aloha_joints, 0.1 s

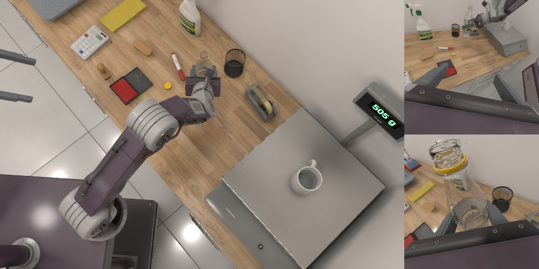R joints 41 52 97 112 38 35, 583 -445 206, 83 3 -56, 4 -100 0, 60. L joints 12 17 110 57 72 58, 418 51 382, 11 -79 -61, -99 -15 1, 110. Torso joints 843. Camera 4 -474 1246, 31 2 -95, 6 -100 0
[0.212, 0.292, 1.918, 0.990, 1.251, 1.020, 1.00, 0.714, 0.903, 1.694, 1.958, 0.658, 0.615, 0.55, 0.843]

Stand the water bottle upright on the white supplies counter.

[0.212, 0.291, 1.921, 0.990, 1.251, 1.019, 1.00, 0.673, 1.042, 1.623, 2.030, 0.691, 0.520, 0.46, 0.843]
